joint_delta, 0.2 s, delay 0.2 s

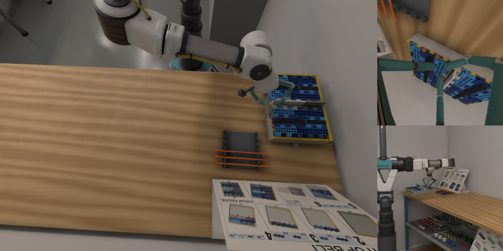R joints 97 75 -105 99 -106 47 101, 635 -388 64, 58 5 -82, -29 94 -15, 25, tips 0 -18 166, 18 10 166, -15 9 166. Torso joints 346. Base. Camera 511 -807 682, -19 28 -94, 84 54 0

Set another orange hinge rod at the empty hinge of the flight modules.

R554488486393603632324495t500502501i498499501m502498501 B500500500
